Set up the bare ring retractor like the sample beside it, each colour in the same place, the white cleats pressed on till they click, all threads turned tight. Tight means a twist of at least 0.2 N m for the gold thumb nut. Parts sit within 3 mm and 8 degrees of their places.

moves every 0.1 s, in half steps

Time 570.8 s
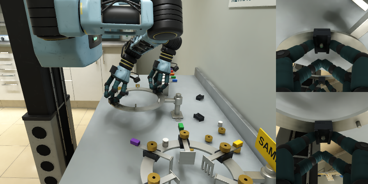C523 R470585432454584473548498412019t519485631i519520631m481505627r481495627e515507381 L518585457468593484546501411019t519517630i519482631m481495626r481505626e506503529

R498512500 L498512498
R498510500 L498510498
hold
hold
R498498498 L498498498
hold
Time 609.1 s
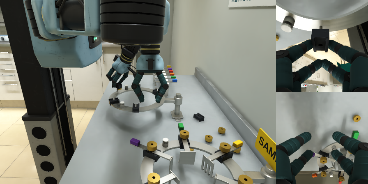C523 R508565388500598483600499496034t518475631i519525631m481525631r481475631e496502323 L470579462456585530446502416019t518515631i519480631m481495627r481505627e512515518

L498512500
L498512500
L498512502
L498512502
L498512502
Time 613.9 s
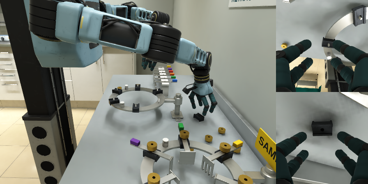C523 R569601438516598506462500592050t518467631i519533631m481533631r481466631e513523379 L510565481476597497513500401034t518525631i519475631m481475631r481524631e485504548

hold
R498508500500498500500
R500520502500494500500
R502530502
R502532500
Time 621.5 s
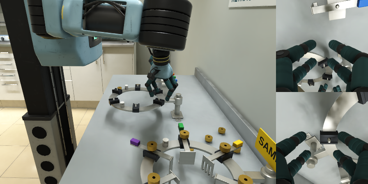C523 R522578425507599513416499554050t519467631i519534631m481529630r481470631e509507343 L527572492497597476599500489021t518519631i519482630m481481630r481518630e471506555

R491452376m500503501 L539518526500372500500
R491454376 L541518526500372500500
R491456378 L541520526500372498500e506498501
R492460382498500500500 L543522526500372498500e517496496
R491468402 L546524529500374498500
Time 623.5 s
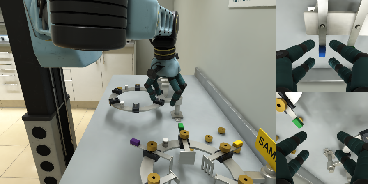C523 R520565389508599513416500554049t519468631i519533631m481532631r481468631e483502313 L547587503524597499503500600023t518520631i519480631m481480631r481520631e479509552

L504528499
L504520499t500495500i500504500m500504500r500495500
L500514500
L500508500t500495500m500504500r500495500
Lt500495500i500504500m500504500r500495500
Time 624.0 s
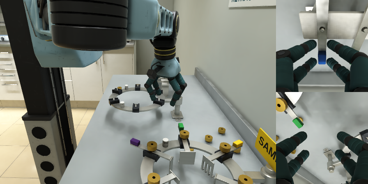C523 R520565389508599513416500554049t519468631i519533631m481532631r481468631e483502313 L548592503524597499504500600015t518515631i519484631m481483631r481516631e480511551

Lt500495500i500504500m500504500r500495500
Lt500495500m500504500r500495500
Lt500499500i500500501m500501500r500499500
Lt500486493i500520491m500520491r500480490
L498488500t500474484i500538475m500537475r500463474
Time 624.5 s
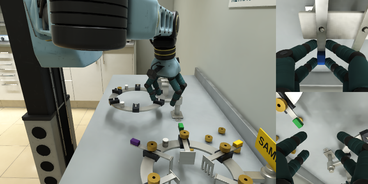C523 R520565389508599513416500554049t519468631i519533631m481532631r481468631e483502313 L548592503524597499504500600008t518511631i519486631m481486631r481511631e481511551

L498466500t500467476i500546460m500546460r500455459
L493442481m500545461r500456461e500480502
L485424449500504500500
L477418416500510500500t500470478
L471422391500516500500t500470479i500545460
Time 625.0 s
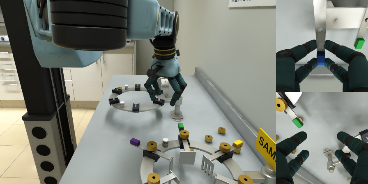C523 R520565389508599513416500554049t519468631i519533631m481532631r481468631e483502313 L546579494524597498508500600006t518510630i519487631m481487630r481510630e481508550

L467430378500522500500
L465440372500524502500
L464448368500528502500e574478444
L462458365500528500500
L462468364500530500500
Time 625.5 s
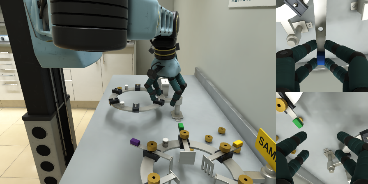C523 R520565389508599513416500554049t519468631i519533631m481532631r481468631e483502313 L539567466523597494527499596006t518510630i519487631m481487630r481510630e495504541

L461480361500530500500
L461494361498530502500
L461510361498528502500e569502395
L464532370498526500500
L466556384498522500500
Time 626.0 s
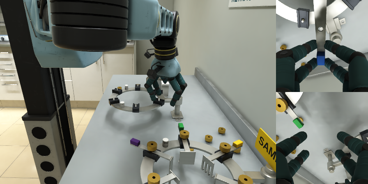C523 R520565388508599513416500554049t519468631i519533631m481532631r481468631e483502313 L531569436521597490546499589006t518510630i519487631m481487630r481510630e512503519

L474572412498518500500
L483572449498514500500
L491556479
L496532497
L498514502
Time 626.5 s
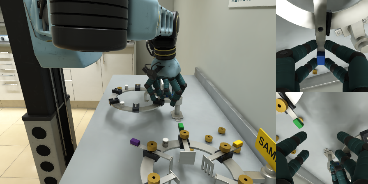C523 R520565388508599513416500554049t519468631i519533631m481532631r481468631e483502313 L528581426520597488553500585006t518510630i519487631m481487630r481510630e516510508

hold
Lt500470480i500545459m500545461r500457462
hold
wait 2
L499498504
hold
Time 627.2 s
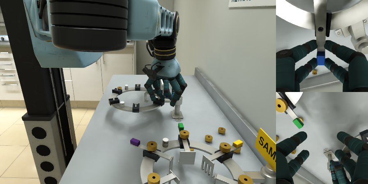C523 R520565388508599513416500554049t519468631i519533631m481532631r481468631e483502313 L529581427520597487553500585006t518510630i519487631m481487630r481510630e516511508

L497498504
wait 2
L498498502
hold
L500500500500502500500
L502504498
L504506499498504502500
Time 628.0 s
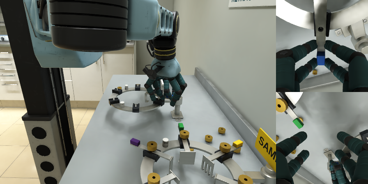C523 R520565388508599513416500554049t519468631i519533631m481532631r481468631e483502313 L529582426520597487554500584006t518510630i519487631m481487630r481510630e516511508

L504506499498504502500
L504506499498504500500
L502506498498504500500
L502506498
L500508500
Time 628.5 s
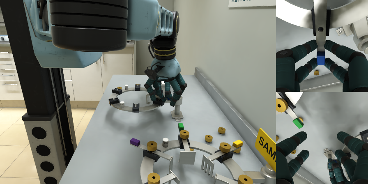C523 R520565388508599513416500554049t519468631i519533631m481532631r481468631e483502313 L530583426519597485556501583006t518510630i519487631m481487630r481510630e516512508

L500510502t500471481i500545458m500545460
L498510502
L498510502
L498510502
L498510502
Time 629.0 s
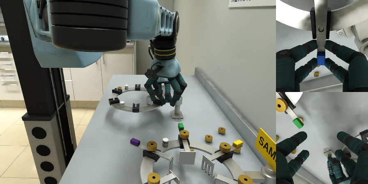C523 R520565388508599513416500554049t519468631i519533631m481532631r481468631e483502313 L530586426519597485556501583006t518510630i519487630m481487630r481510630e516513508

L498510502
hold
hold
hold
L498502502500498500500
L499502504500494500500
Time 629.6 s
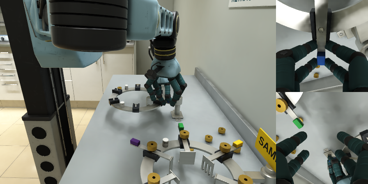C523 R520565388508599513416500554049t519468631i519533631m481532631r481468631e483502313 L530587426519597485556502583006t518510630i519487630m481487630r481510630e516514508

L499500504500492500500
L499502504500492498500t500477487i500538472m500538473r500464475
L499502504t500492496i500515493m500515493r500486493e503492496
Lt500501500i500499500m500499500r500501500e500496498
Lt500503500i500497500m500497500r500503500
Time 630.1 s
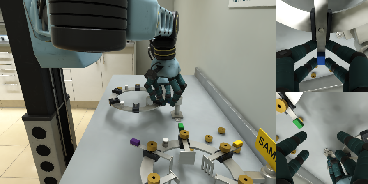C523 R520565388508599513416500554049t519468631i519533631m481532631r481468631e483502313 L530587426520597487552501585010t518512630i519485631m481485631r481512631e516513507

Lt500504500i500496500m500496500r500504500
L498500502
hold
Lt500503501r500503500
Lt500503501m500499500r500503500
Lt500503501i500499501
L498498502r500502500
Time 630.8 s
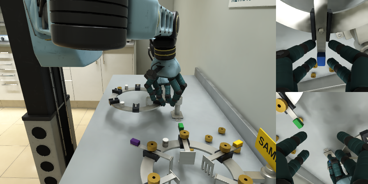C523 R520565388508599513416500554049t519468631i519533631m481532631r481468631e483502313 L530587426520597487552501585020t518518631i519482631m481482631r481518631e516513507

L498492502
L497486504
L495470509
L493458523t500502500i500499499m500498500r500502500
L499460563500496500500
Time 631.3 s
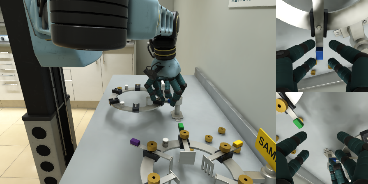C523 R520565388508599513416500554049t519468631i519533631m481532631r481468631e483502313 L530582429520597486552501585022t518519631i519481631m481481631r481519631e515511509

L508472602500492500500i500499500
L514484633500488500500e446478616
L516492646502486502500e433480616
Re504498503 L518496648502484502500e421486614
L520500648502482500500e411490605
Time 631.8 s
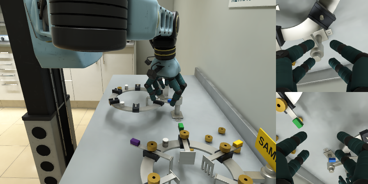C523 R520565389508599513416499554049t519468631i519533631m481532631r481468631e483502313 L533579457521597488544502590024t518520631i519480631m481480631r481520631e503507533

L520500648502480500500
L518502648502478500500
L518500648502478500500
L519502650502476500500
L519502650502476500500
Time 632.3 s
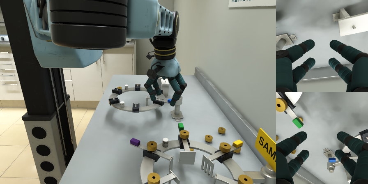C523 R520565389508599513416500554049t519468631i519533631m481532631r481468631e483502313 L538579489523597492528502596024t518520631i519480631m481480631r481520631e481507551

L520502648502478500500
L520500646502478500500
L520500646502478500500
L520502648502480500500
L520504646502482498500
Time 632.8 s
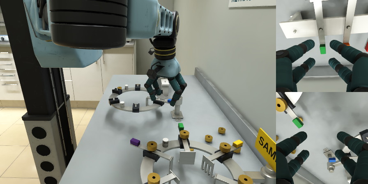C523 R520565389508599513416500554049t519468631i519533631m481532631r481468631e483502313 L542580522523597495513502599024t518520631i519480631m481480631r481520631e464507557

L520506644504482499500
L521512636504484499500
L519520608502488500500
L516526575502492500500
L509520540
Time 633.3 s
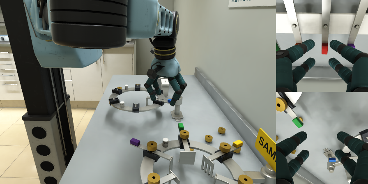C523 R520565389508599513416500554049t519468631i519533631m481532631r481468631e483502313 L547584547523597498504501600024t518520631i519480631m481480631r481520631e461508557

L504510515
hold
hold
hold
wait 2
L499498496
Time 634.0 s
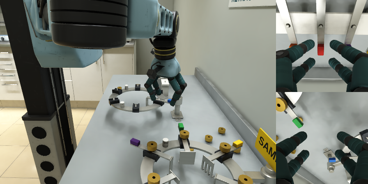C523 R520565389508599513416500554049t519468631i519533631m481532631r481468631e483502313 L547584548523597499503500600024t518520631i519480631m481480631r481520631e461508557

hold
hold
hold
L501506496500502498500
L505516497
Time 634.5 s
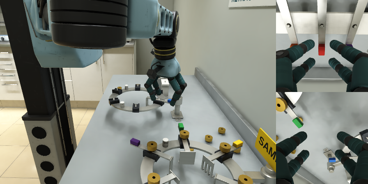C523 R520565389508599513416500554049t519468631i519533631m481532631r481468631e483502313 L547585547524597499504500600024t518520631i519480631m481480631r481520631e462508557

L506526497
L508528497
L506526497
L504522499500500498500t500495500i500505500m500504500r500496500
L502516498e512498500
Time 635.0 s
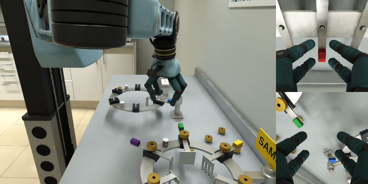C523 R520565389508599513416500554049t519468631i519533631m481532631r481468631e483502313 L549591547524597499504500600020t518518631i519482631m481481631r481519631e465509556

L500510498t500495500i500505500r500496500e510498497
Lt500495500i500505500m500504500r500496500e508496499
Lt500495500i500505500m500504500r500496500
Lt500495500i500505500r500496500
Lt500501500i500501500m500504501r500496501
Lt500499499i500503499m500499500r500500501
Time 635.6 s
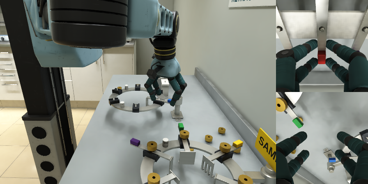C523 R520565389508599513416500554049t519468631i519533631m481532631r481468631e483501313 L549592547525597499504500600012t518514632i519486632m481486631r481514632e466508556

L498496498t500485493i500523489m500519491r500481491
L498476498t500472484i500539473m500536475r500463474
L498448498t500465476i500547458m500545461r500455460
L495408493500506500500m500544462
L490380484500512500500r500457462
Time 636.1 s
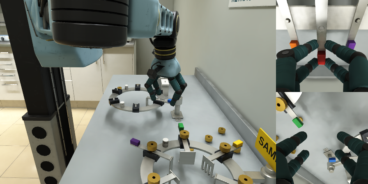C523 R520565389508599513416500554049t519468631i519533631m481532631r481468631e483501313 L549582546525597499506500600007t518511630i519488631m481488630r481511630e463507557

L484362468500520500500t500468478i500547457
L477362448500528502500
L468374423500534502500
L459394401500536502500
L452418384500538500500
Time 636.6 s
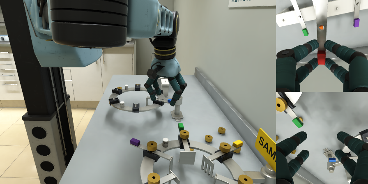C523 R520565389508599513416500554049t519468631i519533631m481532631r481468631e483501313 L544555532525597493527500596006t518510630i519488631m481488630r481511630e457505558

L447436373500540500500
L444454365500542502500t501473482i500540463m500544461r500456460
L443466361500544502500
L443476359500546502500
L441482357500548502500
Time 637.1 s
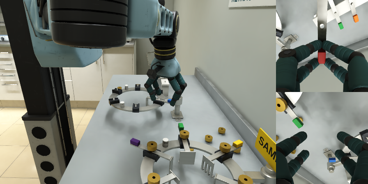C523 R520565389508599513416500554049t519468631i519533631m481532631r481468631e483501313 L532547503521597487556499583000t518507628i519493629m481488630r481511630e460504557

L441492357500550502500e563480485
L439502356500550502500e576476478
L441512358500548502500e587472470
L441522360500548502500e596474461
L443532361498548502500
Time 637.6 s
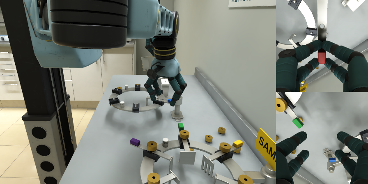C523 R520565389508599513416500554049t519468631i519533631m481532631r481468631e483502313 L520549472515597481582498558000t518507628i519493629m481488630r481511630e477499552

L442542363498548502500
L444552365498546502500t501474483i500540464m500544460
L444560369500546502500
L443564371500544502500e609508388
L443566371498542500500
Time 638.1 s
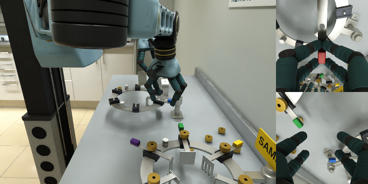C523 R520565389508599513416500554049t519468631i519533631m481532631r481468631e483501313 L509561443507597478596499527000t518507628i519493629m481488630r481511630e502498534

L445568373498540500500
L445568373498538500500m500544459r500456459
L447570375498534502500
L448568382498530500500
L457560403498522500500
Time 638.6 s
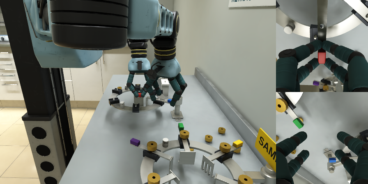C523 R520565388508599513416500554049t519468631i519533631m481532631r481468631e483502313 L499576416501597476600499502000t518507628i519493629m481488630r481511630e517506504

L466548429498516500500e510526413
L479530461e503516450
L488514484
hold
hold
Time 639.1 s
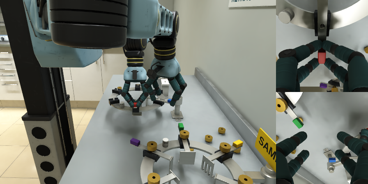C523 R520565388508599513416500554049t519468631i519533631m481532631r481468631e483501313 L496581409500597476600499497000t518507628i519493629m481488630r481511630e518509493

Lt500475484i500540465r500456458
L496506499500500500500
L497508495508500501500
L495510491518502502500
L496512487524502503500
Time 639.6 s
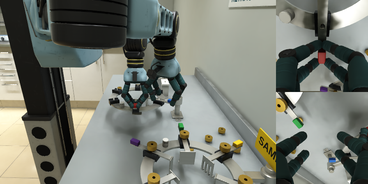C523 R520565388508599513416500554049t519468631i519533631m481532631r481468631e483501313 L496581409499599484600500496000t518507628i519493629m481488630r481511630e519509490

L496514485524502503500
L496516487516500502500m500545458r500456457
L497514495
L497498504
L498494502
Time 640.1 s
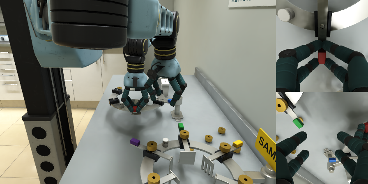C523 R520565388508599513416500554049t519468631i519533631m481532631r481468631e483501313 L496583408498600493600502496000t518507629i519493629m481488630r481511630e518510482

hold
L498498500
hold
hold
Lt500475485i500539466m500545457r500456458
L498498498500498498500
